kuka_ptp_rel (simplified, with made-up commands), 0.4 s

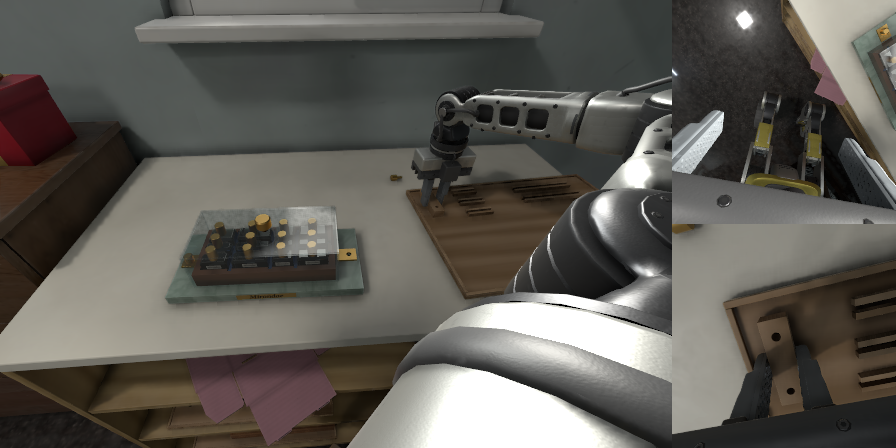R joints 93 96 -106 86 -90 77 27, 311 -593 25, 1 -1 -100, -60 -80 0, 24. L joints 148 26 -111 91 140 -98 59, 360 98 379, 0 0 -100, 0 -100 0, 110. Torso joints 298. Base. Head -46 42. Camera 98 -61 428, 52 -53 -67, -72 -70 0

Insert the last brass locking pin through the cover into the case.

R: PTP_REL {A1 -0.88, A2 -5.13, A3 0.44, A4 -1.15, A5 0.76, A6 -0.35, A7 6.96}
R: GRIP(0.0)
